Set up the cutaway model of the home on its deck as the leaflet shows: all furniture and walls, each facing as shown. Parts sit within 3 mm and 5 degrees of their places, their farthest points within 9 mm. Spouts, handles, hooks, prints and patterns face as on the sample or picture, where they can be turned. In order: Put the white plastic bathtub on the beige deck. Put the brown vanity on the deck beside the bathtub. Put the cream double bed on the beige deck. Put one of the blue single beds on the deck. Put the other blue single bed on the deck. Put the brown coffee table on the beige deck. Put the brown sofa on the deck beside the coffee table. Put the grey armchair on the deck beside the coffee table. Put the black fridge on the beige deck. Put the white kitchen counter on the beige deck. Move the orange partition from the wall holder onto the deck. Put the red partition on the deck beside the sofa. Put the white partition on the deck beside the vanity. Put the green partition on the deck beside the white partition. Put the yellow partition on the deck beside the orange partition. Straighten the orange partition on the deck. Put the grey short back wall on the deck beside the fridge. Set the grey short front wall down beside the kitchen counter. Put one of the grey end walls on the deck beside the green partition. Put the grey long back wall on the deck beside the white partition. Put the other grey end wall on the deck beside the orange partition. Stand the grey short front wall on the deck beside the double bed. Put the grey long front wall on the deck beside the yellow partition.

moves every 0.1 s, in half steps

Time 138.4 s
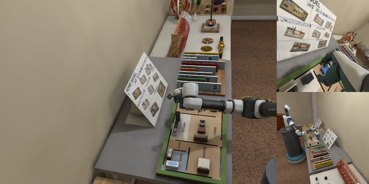C539 R531736513498600508478492597031t515524624i524570625m506570625r490541566l479540559e614714467

R513492533503540501500
R512490535506542501500
R512490535504540499500
R511490534503540501500
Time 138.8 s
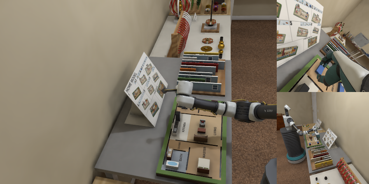C539 R533735520501599510506490599031t515524624i524570625m506570625r490541566l479540559e605715463

R512490531503538501500
R510492525503530501500
R507494517503520501500
R506494508503510501500
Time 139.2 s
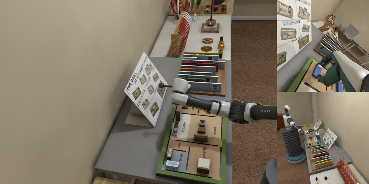C539 R534735525503599511525488596031t515524624i524570625m506570625r490541566l479540559e597713461

hold
hold
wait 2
R502498499
Re498488497
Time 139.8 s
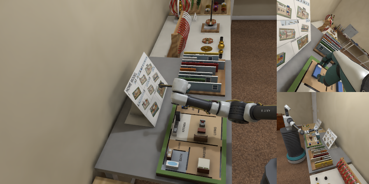C539 R534735525503599512526488596031t515524624i524570625m506570625r490541566l479540559e597713460

Re500482493
R502494496500500500500e500474490
Re499476488
Re499470488
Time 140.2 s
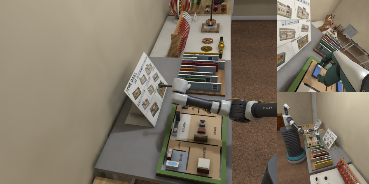C539 R534734525503599512526488596031t515524624i524570625m506570625r490541566l479540559e597709459

Re501468487
Re500464486
R503500498e498462487
Re498460487
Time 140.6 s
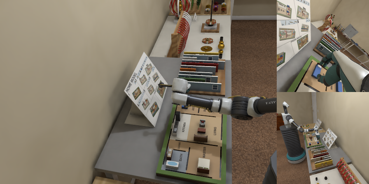C539 R534734525503599511526488596031t515524624i524570625m506570625r490541566l479540559e597702456

Re495462486
Re495462486
Re495462489
R502496499e493466490
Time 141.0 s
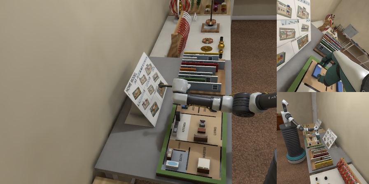C539 R534735525503599511526488596031t515524624i524570625m506570625r490541566l479540559e596694453

Re494470492
Re493474493
R502494496e494478495
Re495484496
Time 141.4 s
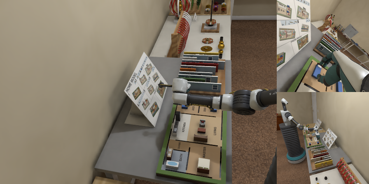C539 R534734525503599511526488596031t515524624i524570625m506570625r490541566l479540559e595689452

hold
hold
hold
hold
hold
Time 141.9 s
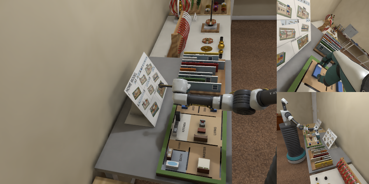C539 R534735525503599512526488596031t515524624i524570625m506570625r490541566l479540559e595688451

hold
hold
B499497500
B498493500
B497488500
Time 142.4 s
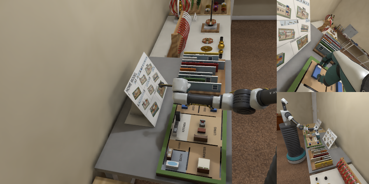C539 R535734527503599512526488596031t515524624i524570625m506570625r490541566l479540559e596688453

B496483500
B494478500
B493474500
B492470500
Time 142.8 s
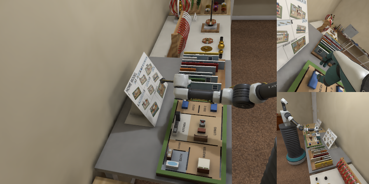C539 R538735537503599512526488596031t515524624i524570625m506570625r490541566l479540559e598688461

B491467500
B491464501
B490461501
B489459500
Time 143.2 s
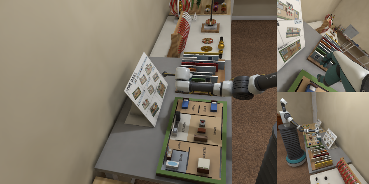C539 R542735552503599512526488596031t515524624i524570625m506570625r490541566l479540559e602688476

B488457500
B488455500
B488454500
B488454500
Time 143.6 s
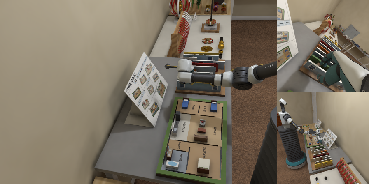C539 R547735571503599512526488596031t515524624i524570625m506570625r490541566l479540559e607688495

B488455501
B489456501
B489457500
B489458500
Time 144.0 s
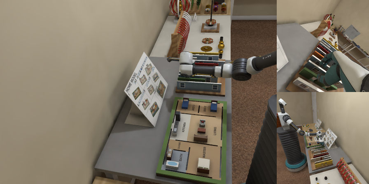C539 R552734589503599512526488596031t515524624i524570625m506570625r490541566l479540559e612688513

B490461500
B491465500
B491468500
B492471500
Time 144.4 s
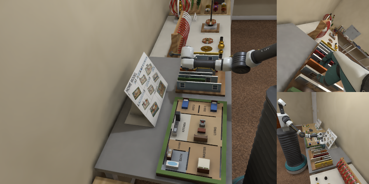C539 R556735604503599512526488596031t515524624i524570625m506570625r490541566l479540559e617688529

B494475500
B495480500
B496484500
B497489500
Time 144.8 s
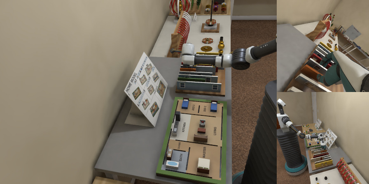C539 R558735612503599511526488596031t515524624i524570625m506570625r490541566l479540559e619688537

B498494500
hold
hold
hold
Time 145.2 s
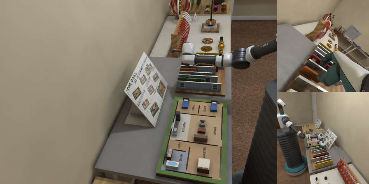C539 R558734612503599512526488596031t515524624i524570625m506570625r490541566l479540559e620688539

hold
hold
hold
hold
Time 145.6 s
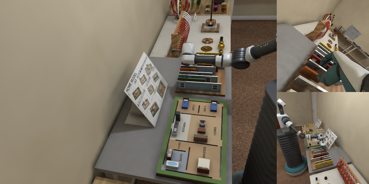C539 R558735613503599511526488596031t515524624i524570625m506570625r490541566l479540559e620688539

hold
Rt500504500i500496500m500495500
hold
Rt500504500i499495500m500495500
Rt499504500i499495500m500495500
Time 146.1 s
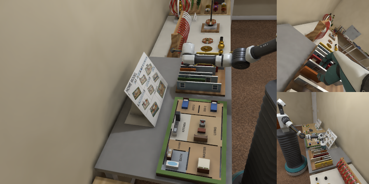C539 R558734613503599512526488596023t516527624i524566625m506565625r490541566l479540559e620688539

Ri500496500
Rt500504500
Rt501505499i500497500m500497499
Rt500502500i500499500m500500499
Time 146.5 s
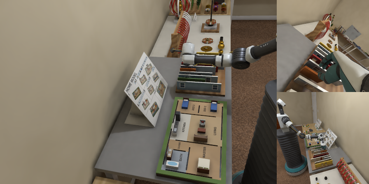C539 R558734613503599512526488596014t515532624i524561625m506561625r490541566l479540559e620688539

Rm500501500
Ri500501500
hold
hold
R503514498
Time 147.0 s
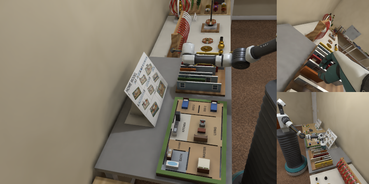C539 R558735613503599512526488596014t515532624i524561625m506562625r490541566l479540559e620688539

R503534498
R502546496500502500500
R502544496
R502536496
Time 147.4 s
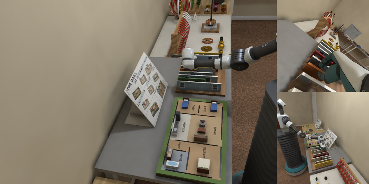C539 R559744613503599511526488596014t515532624i524561625m506562625r490541566l479540559e617688537

R502524496
hold
R503500498
hold
hold
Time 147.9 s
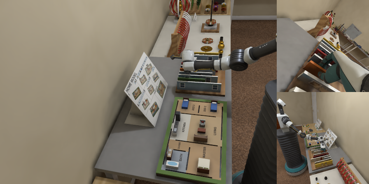C539 R558747613503599512526488596014t515532624i524561625m506562625r490541566l479540559e616688536

hold
Rt500505500i500495500m500495500
R503494501
Rt500503500i500497500m500498500
Rt501507498i499497499m500497499
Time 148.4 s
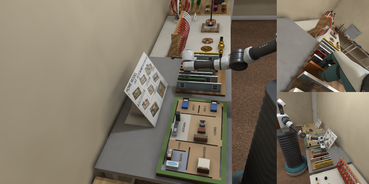C539 R559747613503599511526488596007t515536624i524557626m506558625r490541566l479540559e615688536

Rt501514495i499493498m499494497r500500497l500500498
Rt502519492i498491496m499491495
Rt502517494r500500497l501500497
Ri498491497r500500497
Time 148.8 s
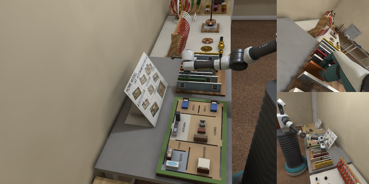C539 R558747613503599511526488596003t515539624i523556625m506557624r490540562l479540556e615688536

Rt502519493i498490496m500491496l501501498
Rr500500497l500500498
Rt500509498l500500498
Rt503523490
Rt504524490i499491497
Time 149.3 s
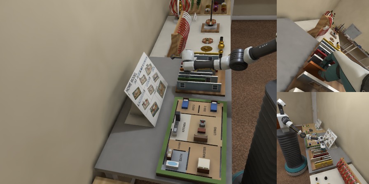C539 R558747613503599511526488596003t515538624i523556625m507556624r490540559l479540554e615688536

hold
Rt503522491
hold
hold
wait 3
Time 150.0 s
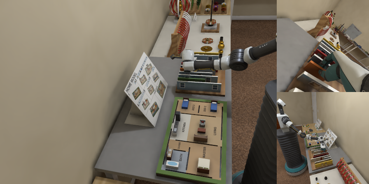C539 R559747613503599511526488596003t515539624i523557625m507557625r490540559l479540553e615688536

R502476496
R502452496
R503420498
R504400495500498500500
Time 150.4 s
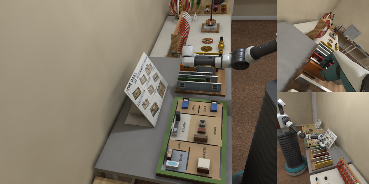C539 R558736613503599512526488596003t515539624i523557625m507557625r490540559l479540553e618688538

R504392478500490500500
R505402458502480499500
R506430438502470499500
R506462425500464500500
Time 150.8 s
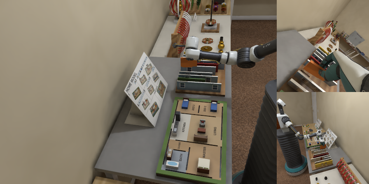C539 R559719604501599513511487599003t515539624i523557625m507557625r490540559l479540553e628690543

R507484419499460498500
R506494421499460498500
R506498421500460500500
R505500419500460500500
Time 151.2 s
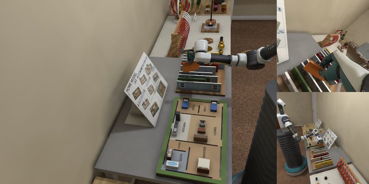C539 R560718588498599513483486598003t515539624i523557625m507557625r490540559l479540553e641695543

R505498419500458500500
R505498419498458501500
R506498421498460501500
R504498422500460500500
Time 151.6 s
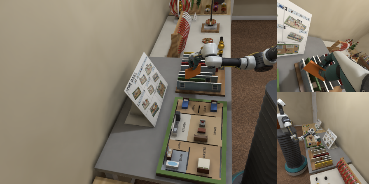C539 R561719572494599512456486589003t515539624i523557625m507557625r490540559l479540553e651699542

R504496422500460500500
R503496420500460500500
R503498420500460500500
R503498420500460500500
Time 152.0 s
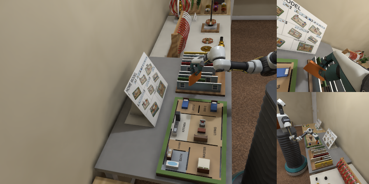C539 R561719556491599511433486572003t515539624i523557625m507557625r490540559l479540553e657703536

R503498420500460500500
R505498419500460500500
R504498422500460500500
R504500422498460501500
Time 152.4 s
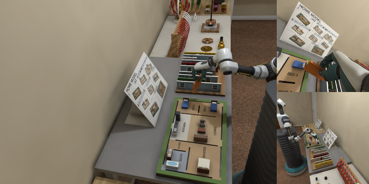C539 R562719540488599508415486550003t515539624i523557625m507557625r490540559l479540553e661708527

R503508420498460501500
R502524423500462500500
R503552437500470500500
R501576456500478500500
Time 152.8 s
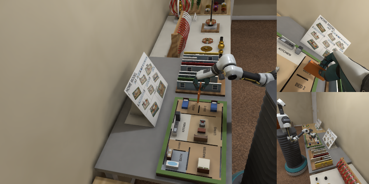C539 R563726526486599505405486529003t515539624i523557625m507557625r490540559l479540553e665712515

R502578474500488500500
R500558490
R501530497
hold
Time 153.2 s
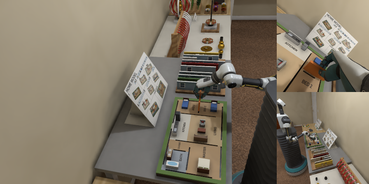C539 R563737524486599504404486525003t515539624i523557625m507557625r490540559l479540553e669713509

R499498498
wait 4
R496498498500498500500
hold
hold
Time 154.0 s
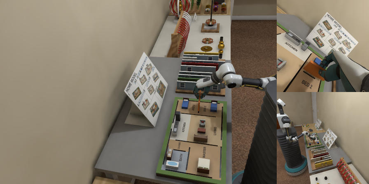C539 R563737524486599504404486525003t515539624i523557625m507557625r490540559l479540553e669713509

hold
R498500494505502497500
R496502488511504495500
R495506486513504494500
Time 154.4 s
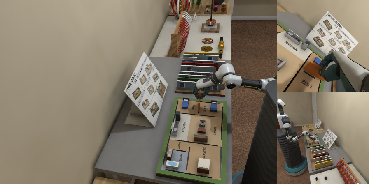C539 R562737523488599507404486525003t515539624i523557625m507557625r490540559l479540553e667714505

R496510488511502495500
R497510492
R499508496
R502506499
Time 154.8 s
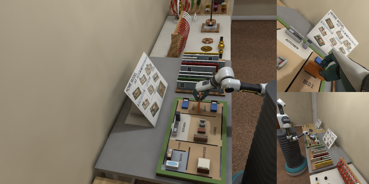C539 R562740522490599512404487526003t515539624i523557625m507557625r490540559l479540553e666715499

R502506499
R499506498
R498506497
hold
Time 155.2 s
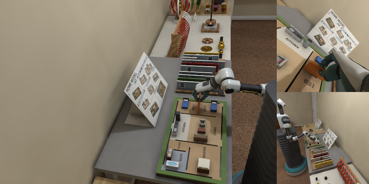C539 R562741522490599512404487526003t515539624i523557625m507557625r490540559l479540553e666715499

R501500497
hold
hold
hold
R499502498497500499500
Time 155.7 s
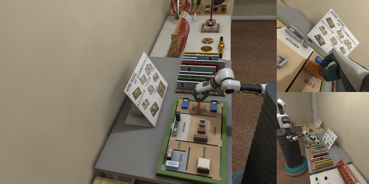C539 R562741522490599512404487526003t515539624i523557625m507557625r490540559l479540553e666715499

R499504498494500502500
R500504500492500503500
R501504502492500503500
R502506503491500501500
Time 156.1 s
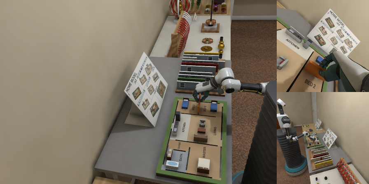C539 R562742522489599507404487526003t515539624i523557625m507557625r490540559l479540553e668714502

R501506504491500501500
R501508504
R501510504
R501510502
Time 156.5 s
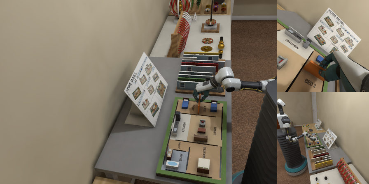C539 R562743524488599504405487527003t515539624i523557625m507557625r490540559l479540553e669714507

hold
hold
hold
R499504498
R499498498
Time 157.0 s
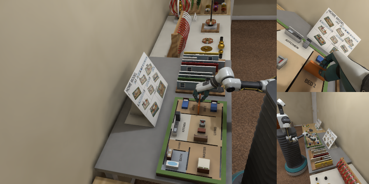C539 R562743524487599504405487527003t515540624i523557625m507557625r490540559l479540553e669714507

hold
R499498498500500500500
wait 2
Rt501511496i499495498m499495498
Rt499500500i500499500m500499500
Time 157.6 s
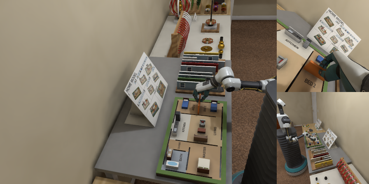C539 R562743524488599503404487527003t515539624i523557625m507557625r490540559l479540553e669714507

Rt500498500i500502500m500502500
Rt500496500i500504500m500504500
hold
hold
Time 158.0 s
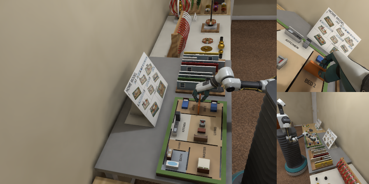C539 R562743524488599503404487527011t515535624i523561626m507561625r490540559l479540553e669714507

Rt500498500r500500502l500500502
R501494497t500498500r500500504l500499504
R501480497r500500504
R499462503500502500500r500501503l500499504
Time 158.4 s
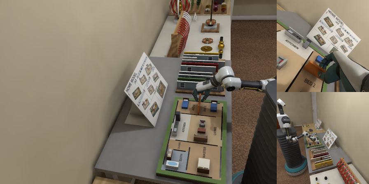C539 R563741524488599503405487527013t515533624i523562626m507562625r490540563l479539557e669714507

R503450525500512500500t500499500r500500502l500500502
R508450550500524500500r500500502
R514466573500532500500l501500501
R516482583500536500500r500500501
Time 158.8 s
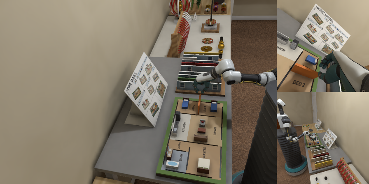C539 R565733535488599505411487543014t515532624i523562626m507562625r490540565l479539559e669711518

R515494589502540499500
R514498587502540499500
R515500585500540500500
R516498586500540500500
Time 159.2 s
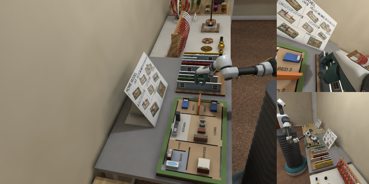C539 R568733554490599508426487566014t515532624i523562626m507562625r490540566l479539560e671703534

R517498588502540499500
R515498589502540499500
R514498587500542500500
R514498587500540500500
